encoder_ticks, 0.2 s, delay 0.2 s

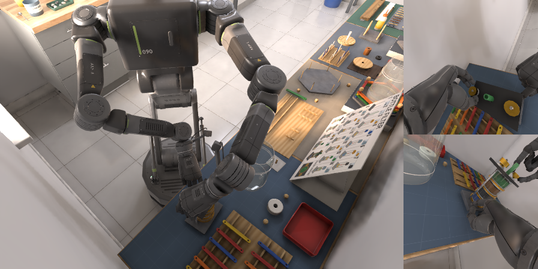R joints 71 1 -121 88 -165 68 -68, 433 97 10, 20 5 -98, 96 20 20, 0, tips 32 78 95, 29 110 121, 6 40 64, -10 37 59, -22 37 54. L joints 78 22 -81 54 109 -65 -59, 584 84 173, 0 0 -100, -13 99 0, 29, tips 14 -25 124, 24 -69 125, 7 -69 125, -10 -41 65, -22 -39 58. Torso joints 373. Base. Camera 865 92 893, -61 4 -79, 9 100 -2
2853,2054,676,3051,169,2826,1269,0,32,78,95,29,110,121,6,40,64,-10,37,59,-22,37,54,2932,2300,1130,2663,3287,1306,1376,29,14,-25,124,24,-69,125,7,-69,125,-10,-41,65,-22,-39,58,373,0,0,2048

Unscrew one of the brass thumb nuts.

2852,2053,675,3045,188,2816,1257,0,32,78,94,28,98,125,5,40,65,-10,38,59,-22,38,55,2931,2279,1143,2620,3303,1264,1302,29,15,-25,124,24,-68,125,7,-69,125,-10,-40,66,-21,-39,60,373,0,0,2048
